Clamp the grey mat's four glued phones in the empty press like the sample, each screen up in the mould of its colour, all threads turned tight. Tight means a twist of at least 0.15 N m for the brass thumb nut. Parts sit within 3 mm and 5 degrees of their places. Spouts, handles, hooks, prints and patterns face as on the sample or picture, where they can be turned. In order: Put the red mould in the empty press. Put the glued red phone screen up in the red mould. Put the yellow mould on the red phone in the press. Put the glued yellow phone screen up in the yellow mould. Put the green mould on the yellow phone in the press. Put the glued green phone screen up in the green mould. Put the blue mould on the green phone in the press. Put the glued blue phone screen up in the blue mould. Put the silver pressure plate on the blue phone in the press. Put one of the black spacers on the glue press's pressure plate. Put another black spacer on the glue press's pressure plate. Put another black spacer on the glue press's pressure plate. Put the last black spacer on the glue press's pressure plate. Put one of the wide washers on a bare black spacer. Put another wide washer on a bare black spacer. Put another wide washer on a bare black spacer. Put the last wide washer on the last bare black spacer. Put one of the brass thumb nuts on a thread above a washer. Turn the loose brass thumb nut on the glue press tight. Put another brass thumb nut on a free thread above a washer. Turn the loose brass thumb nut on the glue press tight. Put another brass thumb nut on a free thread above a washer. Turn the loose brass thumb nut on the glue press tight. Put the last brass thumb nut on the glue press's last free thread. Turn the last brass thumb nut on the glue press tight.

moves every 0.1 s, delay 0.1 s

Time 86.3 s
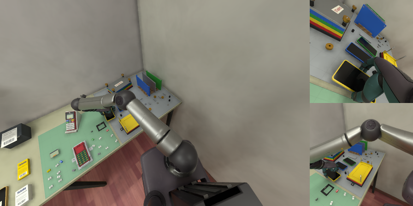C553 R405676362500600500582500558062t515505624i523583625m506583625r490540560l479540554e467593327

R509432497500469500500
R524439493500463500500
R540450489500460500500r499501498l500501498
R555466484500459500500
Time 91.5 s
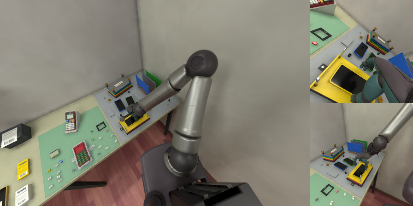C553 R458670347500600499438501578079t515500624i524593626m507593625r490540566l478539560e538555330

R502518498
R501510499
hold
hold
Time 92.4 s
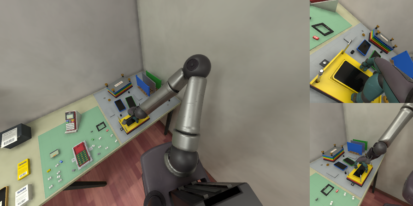C553 R459676346500600500437500578070t515505624i524590626m506589625r490540566l479539560e538560334

Rt500505500i500496500m500495500
Rt500505500i500496500m500495500
Rt501500500i500495500m500500499
Rm500501500
Rt500504500i500499500m500498500
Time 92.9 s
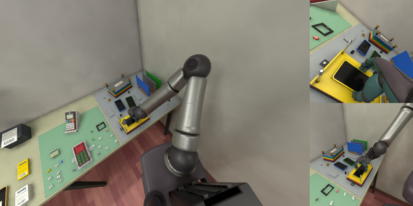C553 R459676346500600500437500578064t515507624i524585626m506587625r490540566l479539560e538560334

Rt500510500i500498500m500495500r500500498l500501498
Rr500500497l501500497
Ri500497500
R500499499500501500500r500500497l500500497
hold
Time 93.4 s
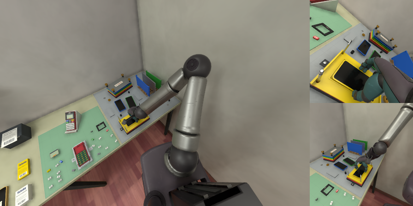C553 R459676346500600500437500578061t515509624i524585625m507585625r490540563l479539557e538560334

Rm500496499r500501498
Rt501508500i500497500m500496500r500501498l500501499
Ri500496500m500496500l500501499
Rt501507500m500496500r500501499
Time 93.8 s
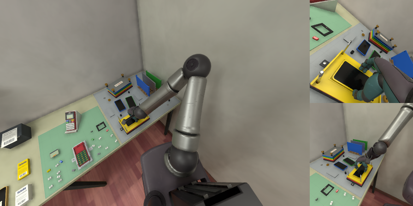C553 R458675346500600500438500578056t515512624i524584625m507583625r490541561l478540555e538559334

R501500499t501508500i499496500m500495500
R501500499t501509499i499496500m500495499r500501499l501500499
Rt501509499i499495500m500494499r499501498l500501498
Rt501510499
R501499499t501511499r500501498l500501498
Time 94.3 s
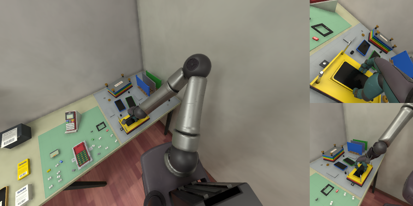C553 R458675346500600500438500578050t515515625i523579626m507582625r490542558l478541553e538559334

Rr500501498
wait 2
Rr500500499l500500499
R501501499t500508499i500499500m500495499r500499500l501500500
R501502499t500498500i500505500m500502500r500498504l501499503
R501502499499500500500t500488500i501512500m500509500l501497505
Rt500485500i501514500m500511500r500499508l500499505
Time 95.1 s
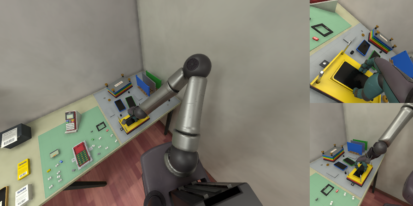C553 R458675346499600500438500578054t515515625i523582626m507584625r490541560l479540554e538559334

Rt500483499i501513499m500511499r500499505l500499503
R501500499501500500500t500488499i500505500m500505500r500500504
R501494499t500497500i500501500r500500502l500500502
R501487499t500501500l500500502
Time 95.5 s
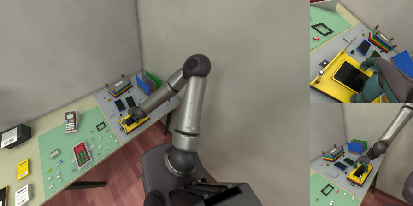C553 R459675346500600500438500578082t515498624i524594626m507594625r490540565l479539557e538559334

R501479499i500499500m500499500
R500475499
R500480499l501500501
hold
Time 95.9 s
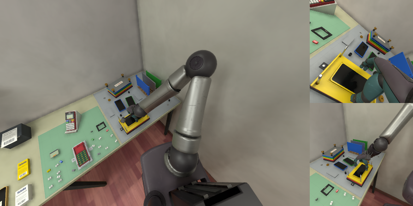C553 R459668346500600500438499578078t515500624i524593626m507593625r490540566l479539559e538551326

hold
hold
hold
R501489500500510500500t500507500i500495500m500494500e497492491
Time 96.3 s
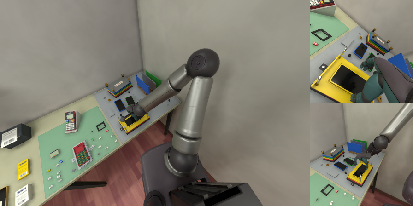C553 R459667346500600500438500578078t515500624i524593626m507593625r490540566l479539560e538550325

R502477501500522500500t500513500i500489500m500488500e490483479
R503462508500537500500t500513500i500489500m500488500e484475468
R506454516500547500500t500512500i500489500m500488500e482475466
R512454530500552500500t500511500i500489500m500488500e485484477
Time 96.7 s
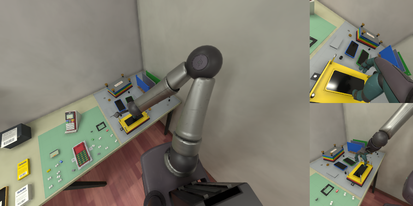C553 R459656349499600500471499596053t515513624i524582626m507580625r490540566l479539560e533543316

R517460543500551500500t500510500i500488500m500488500
R521472556499543500500t500509500i500487500m500488500
R524483564499534499500t500509500i500487500m500488500
R526492568500527499500t500509500i500494500m500494500
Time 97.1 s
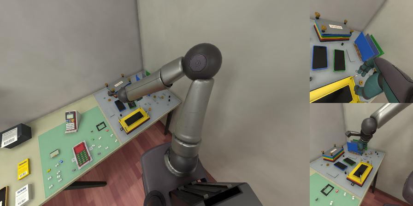C553 R466645367499600500525500597026t515525624i524566626m507566626r490540566l479539560e531543316

R526497568500522499500t500508500i500494500m500495500
R526499568501519500500t500503499i499496499m500497499
R526499568501517500500t500502500i500497500m500498500
R526499568501515500500t500502499i500497499m500498499
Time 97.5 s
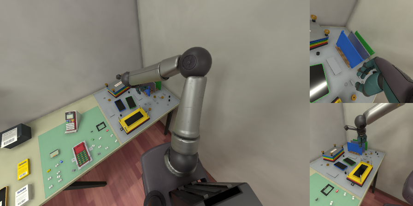C553 R475644391500600500549500587014t515531624i523560625m507560625r490540566l479539560e531550326

R526500568501513500500t500506499i500497499m499497499r500500498l500500498
R526500568501512500500t500501500i500499500m500499500r500499500l500499500
R526500568501511500500t500503500i499499500m500498500r500500499l500500499
R525499568501510500500t500498501i500502501m500502501r500500501l500500501
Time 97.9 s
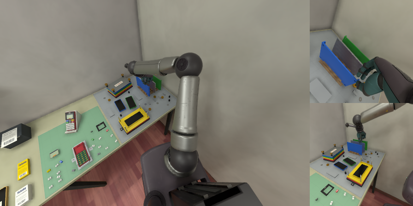C553 R483645416500600500562500578009t515534624i524559625m506559625r490540565l479539559e529561336

R525499568501509500500
R525500567501509500500
R524503564501508500500
R518510547501506500500
